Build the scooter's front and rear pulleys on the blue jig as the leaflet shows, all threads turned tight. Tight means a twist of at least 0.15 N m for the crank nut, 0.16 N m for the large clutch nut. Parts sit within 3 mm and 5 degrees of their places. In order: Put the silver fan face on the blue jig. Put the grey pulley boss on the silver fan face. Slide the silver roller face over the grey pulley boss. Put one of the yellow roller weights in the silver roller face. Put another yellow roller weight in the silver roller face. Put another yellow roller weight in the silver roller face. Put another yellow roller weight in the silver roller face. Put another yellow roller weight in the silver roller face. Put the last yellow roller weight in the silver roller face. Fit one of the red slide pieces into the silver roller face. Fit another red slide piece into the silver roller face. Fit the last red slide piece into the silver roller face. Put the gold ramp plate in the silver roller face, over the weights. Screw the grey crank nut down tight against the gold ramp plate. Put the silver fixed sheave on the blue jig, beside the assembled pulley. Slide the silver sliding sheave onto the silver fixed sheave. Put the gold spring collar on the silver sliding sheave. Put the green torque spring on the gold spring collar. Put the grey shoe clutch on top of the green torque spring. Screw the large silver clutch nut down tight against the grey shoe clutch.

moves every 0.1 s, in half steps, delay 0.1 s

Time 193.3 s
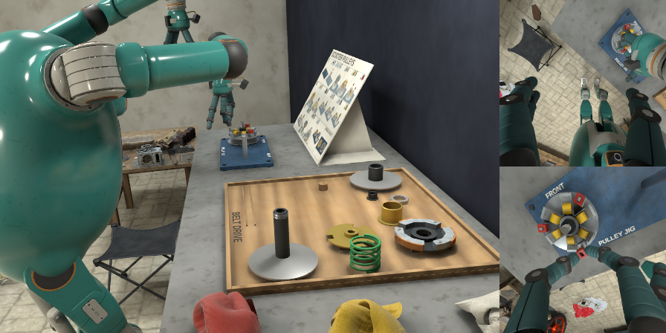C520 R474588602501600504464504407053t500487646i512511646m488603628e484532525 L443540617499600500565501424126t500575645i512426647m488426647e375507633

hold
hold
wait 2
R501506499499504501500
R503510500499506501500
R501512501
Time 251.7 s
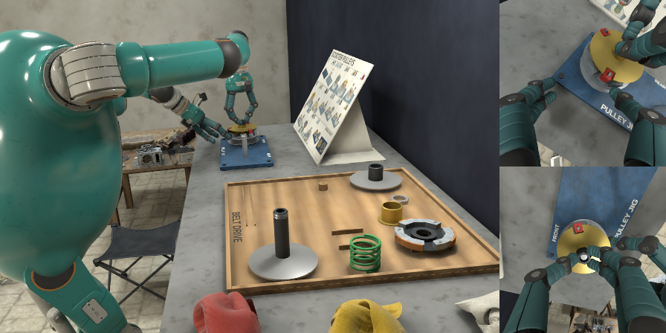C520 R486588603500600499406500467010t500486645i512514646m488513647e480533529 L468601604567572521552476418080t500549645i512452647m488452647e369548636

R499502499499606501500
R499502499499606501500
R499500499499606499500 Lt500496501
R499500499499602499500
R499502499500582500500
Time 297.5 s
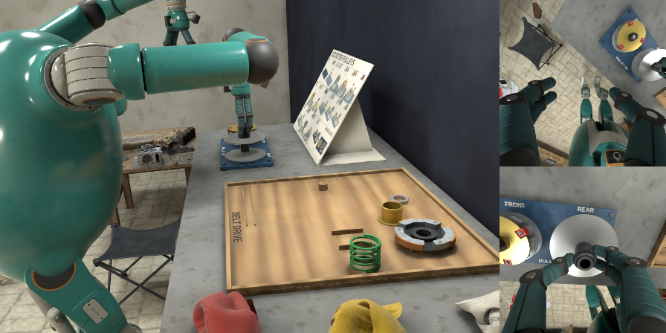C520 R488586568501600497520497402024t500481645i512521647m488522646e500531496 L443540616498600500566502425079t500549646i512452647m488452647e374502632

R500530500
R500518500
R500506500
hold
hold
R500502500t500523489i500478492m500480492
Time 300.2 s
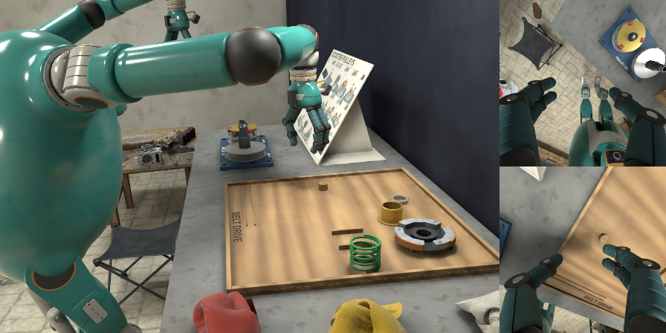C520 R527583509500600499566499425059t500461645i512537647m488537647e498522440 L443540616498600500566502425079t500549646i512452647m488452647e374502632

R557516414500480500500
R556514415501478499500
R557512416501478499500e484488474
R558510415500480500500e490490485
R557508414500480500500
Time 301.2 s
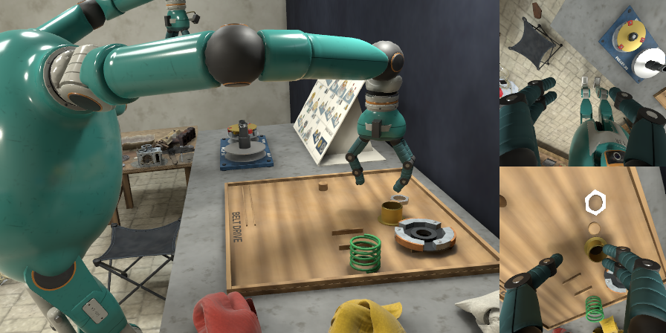C520 R558591462499600501589501455059t500461645i512537647m488537647e492521429 L443540616498600500566502425079t500549646i512452647m488452647e374502632

R510524487499494499500
R503518497
R500510500
hold
hold
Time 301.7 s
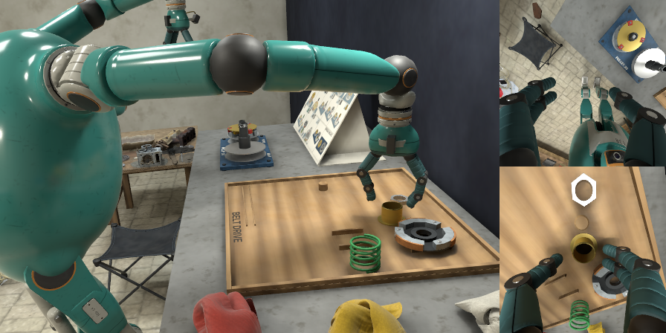C520 R561596458499600500592501460059t500461645i512537647m488537647e493524431 L443540616498600500566502425079t500549646i512452647m488452647e374502632

R500500500
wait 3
R500512500t500505500i500495500m500495500
R500526500
R501526501t500505500i500495500m500495500
R500518500t500505500i500494500m500495500
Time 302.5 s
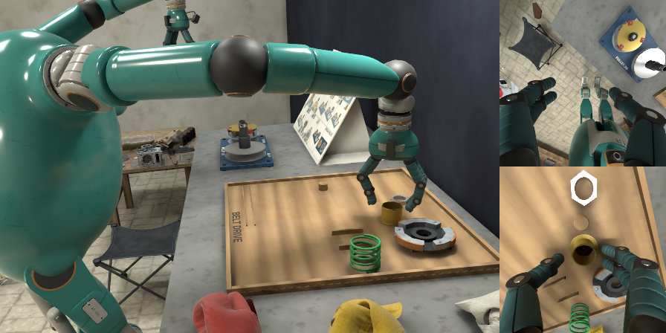C520 R561599458499600500592501460053t500464645i512534647m488534647e493525431 L443540616498600500566502425079t500549646i512452647m488452647e374502632

Rt500505500i500494500m500495500
R500502500t500505500i500494500m500495500
Rt500505500i500494500m500495500
Rt500505500i500494500m500495500
Rt500505500i500494500m500495500
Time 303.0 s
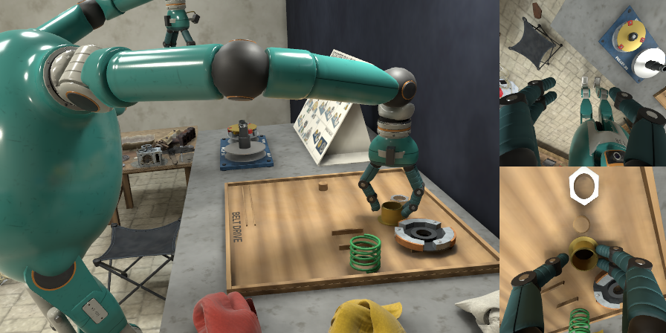C520 R561602458499600500592501460039t500471645i512527647m488528647e493527431 L443540616498600500566502425079t500549646i512452647m488452647e374502632

Rt500505500i500494499m500495500
Rt500506498m500496499
Rt500518494i500486495m500487496
Rt500529487i500477491m500478492
Rt500532485i500474489m500475490
Rt500532485i500473489m500474490
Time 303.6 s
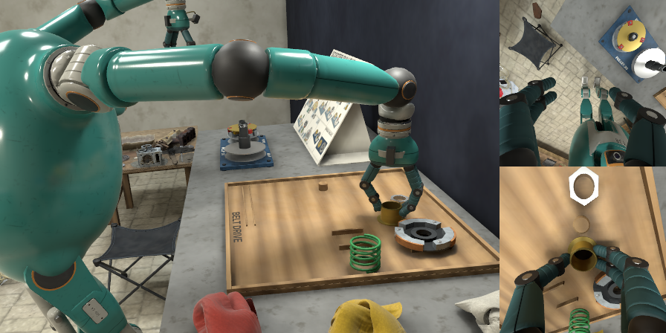C520 R561602458499600500592501460031t500475645i512523647m488524646e493527431 L443540616498600500566502425079t500549646i512452647m488452647e374502632

hold
R500496500
R499480501500502500500
R493464510500504500500
R477460533500508500500
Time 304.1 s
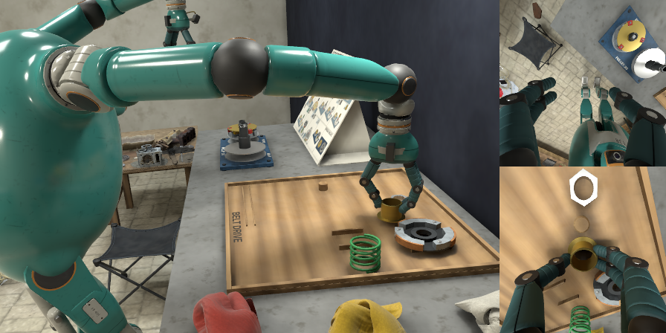C520 R561599458499600500591501459030t500476645i512523647m488524646e493526431 L443540616498600500566502425079t500549646i512452647m488452647e374502632

R462466558500514500500
R451474575499518501500
R446482584499518501500
R444486585500518500500
R443486584500518500500
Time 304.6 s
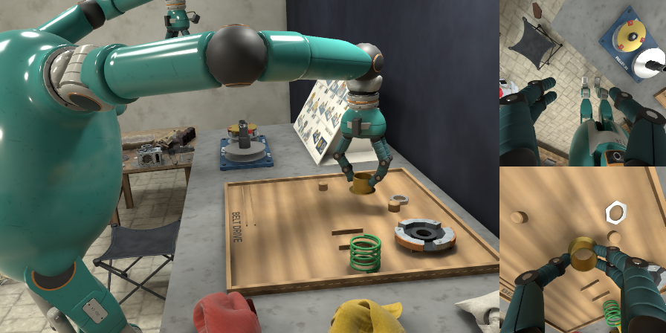C520 R549591476499600499585500447030t500476645i512523647m488524646e492521430 L443540616498600500566502425079t500549646i512452647m488452647e374502632

R443484586501518501500
R444482585501520501500e512498522
R444480585500520500500e516498532
R444480582500518500500
R443478584501518501500
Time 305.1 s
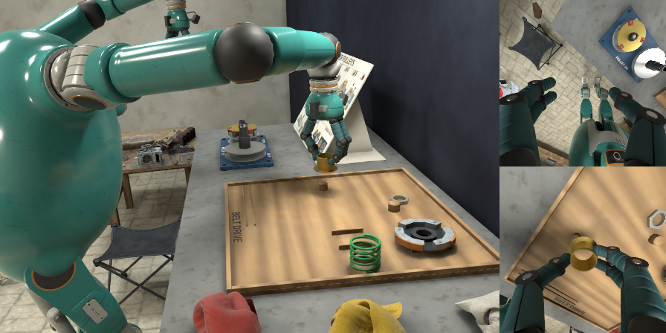C520 R534586500500600499574499433030t500476645i512523647m488524646e495520435 L443540616498600500566502425079t500549646i512452647m488452647e374502632

R443480581501520501500
R444478582500520500500
R446476584500518500500
R444476585500518500500
R444478582500518500500
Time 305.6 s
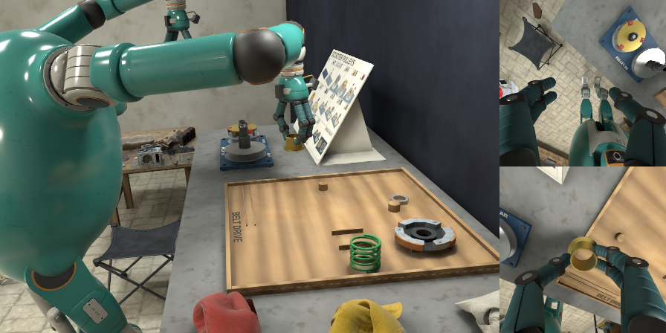C520 R518580523500600499561499421030t500476645i512523647m488524646e500523448 L443540616498600500566502425079t500549646i512452647m488452647e374502632

R444476582501518501500
R444474582501518501500e509496578
R444472582499520501500e505492582
R446472581499520501500e502492585
R444474582500518500500
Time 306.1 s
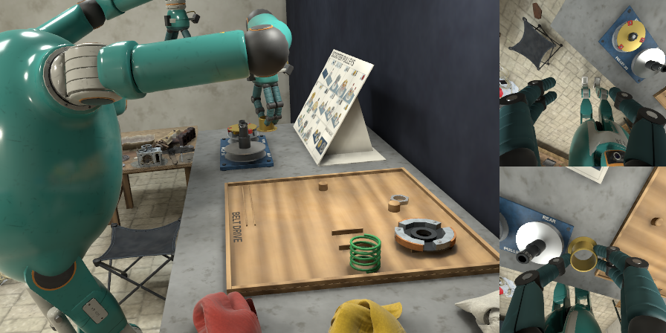C520 R503573545500600498545499411030t500476645i512523647m488524646e504524469 L443540616498600500566502425079t500549646i512452647m488452647e374502632

R446476581500518500500
R450480576500516500500
R455496565500514500500
R470524543501512501500
R488548522503508500500
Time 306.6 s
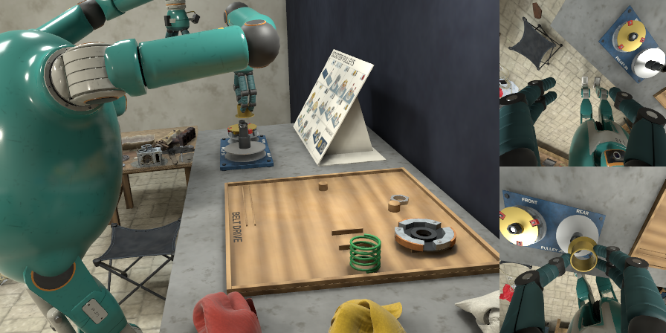C520 R489569566500600498531498405030t500476645i512523647m488524646e501522492 L443540616498600500566502425079t500549646i512452647m488452647e374502632

R497554506
R499544501500500500500
R500532500
R500522500
hold
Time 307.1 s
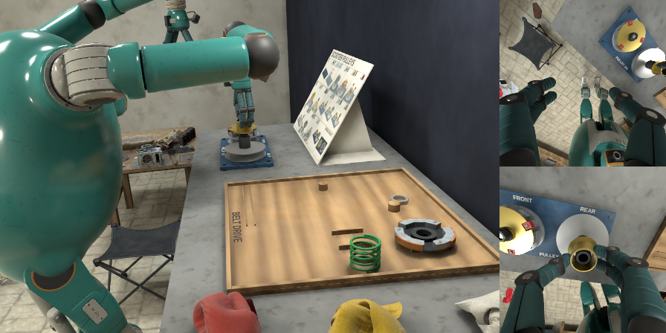C520 R488581567500600498529499404030t500476645i512523647m488524646e501528494 L443540616498600500566502425079t500549646i512452647m488452647e374502632

hold
R500500500
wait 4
R499508501
R499516501499500499500
R499518501
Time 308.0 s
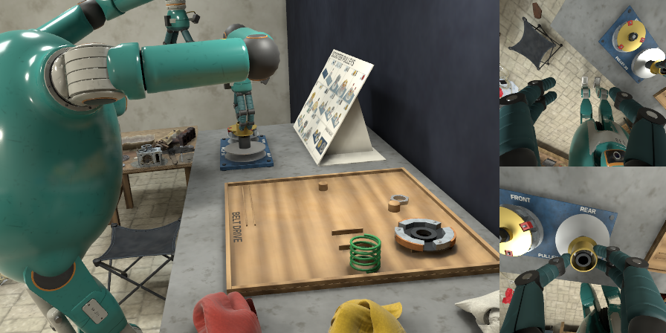C520 R488583567500600498529499404030t500476645i512523647m488524646e501529494 L443540616498600500566502425079t500549646i512452647m488452647e374502632

R501514501
R500508500
hold
hold
R500500500
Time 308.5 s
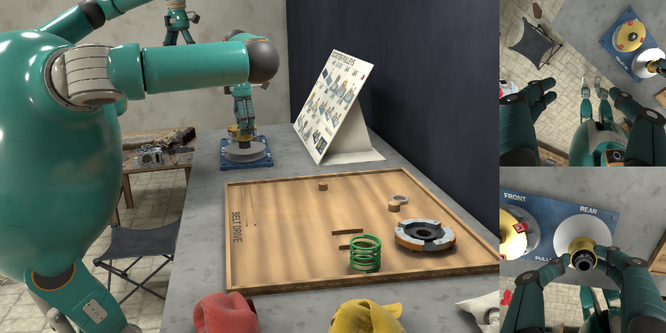C520 R488586568500600498529498404030t500476645i512523647m488524646e501531495 L443540616498600500566502425079t500549646i512452647m488452647e374502632

R500502500
R500512500
R500522500
R500526500
R500522500
R500516500
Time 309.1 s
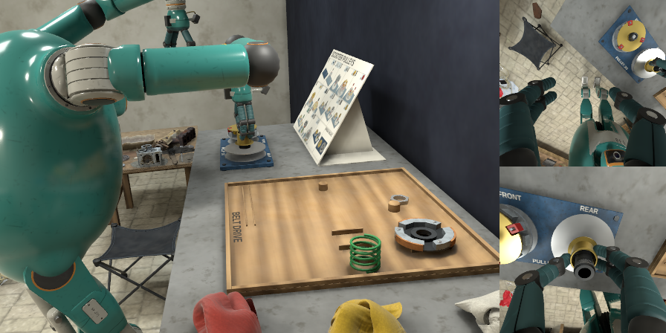C520 R488590568500600498529498404030t500476645i512523647m488524646e501533495 L443540616498600500566502425079t500549646i512452647m488452647e374502632

R500512500
hold
hold
Rt500524491i500479493m500480493
R500498500500502500500t500508497i500493498m500493498
R500478500t500499500i500501500m500501500
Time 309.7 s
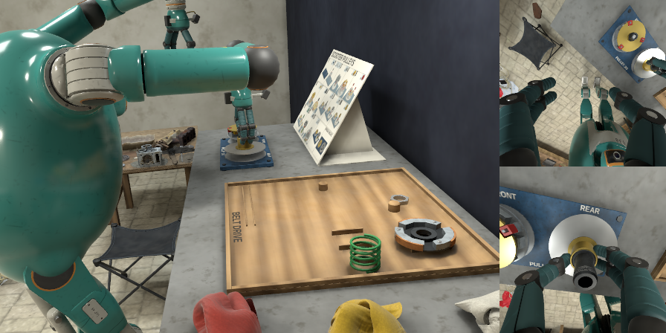C520 R488593568500600498529498404030t500476645i512523647m488524646e501534495 L443540616498600500566502425079t500549646i512452647m488452647e374502632

R500452500500500500500t500498500i500502500m500502500
R500426500t500498500i500503500m500503500
R500416497t500497500i500504500m500504500
R507430481t500487500i500513500m500512500
R514458461t500484500i500517500m500516500
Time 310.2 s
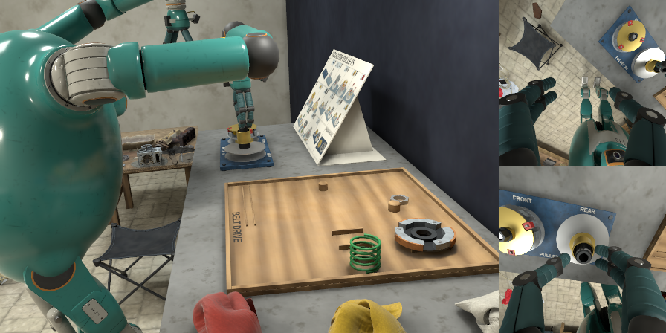C520 R488578567501600498528498404037t500472645i512526647m488527647e501527495 L443540616498600500566502425079t500549646i512452647m488452647e374502632

R524484434
R530502413t500493500
R533508401
R533510401
R533514401500500500500
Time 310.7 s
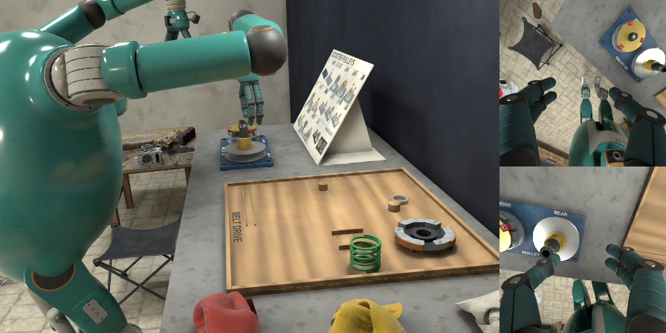C520 R495573548501600498528498404068t500457645i512543647m488542647e504524475 L443540616498600500566502425079t500549646i512452647m488452647e374502632

R534514403
R534512403
R534512403
R534512403
R534512403501500501500
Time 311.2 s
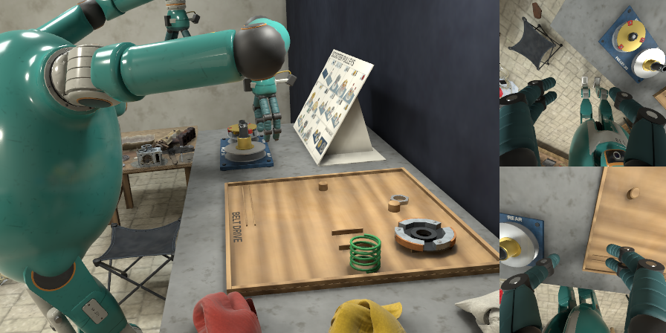C520 R504577521500600498528498404069t500456645i512543647m488543647e500521447 L443540616498600500566502425079t500549646i512452647m488452647e374502632

R534512403
R534512403
R534512403
R534512403
R534512403
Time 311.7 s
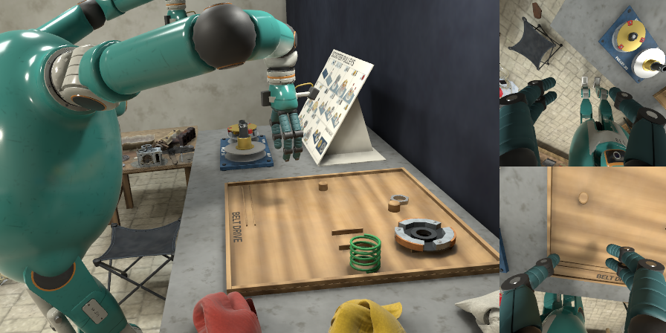C520 R513581494499600499528500404069t500456645i512543647m488543647e487512425 L443540616498600500566502425079t500549646i512452647m488452647e374502632

R534512403
R534512403
R535510401
R534508403500500500500e467478480
R534506400
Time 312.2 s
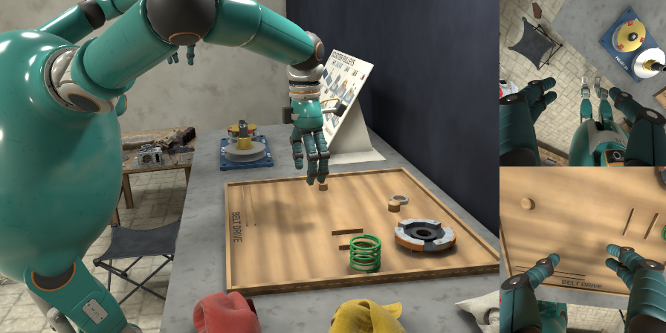C520 R522584467499600500528500404069t500456645i512543647m488543647e474501415 L443540616498600500566502425079t500549646i512452647m488452647e374502632

R534506400
R533506401
R533504401
R534504400
R533506404
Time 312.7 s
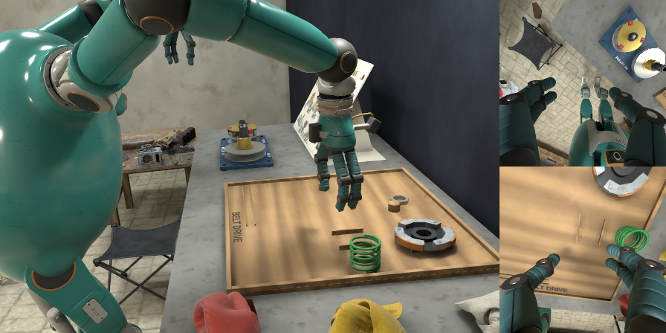C520 R532586439499600500528501404069t500456645i512543647m488543647e469498412 L443540616498600500566502425079t500549646i512452647m488452647e374502632

R530510413
R521520434
R513526460
R508526483
R501520496
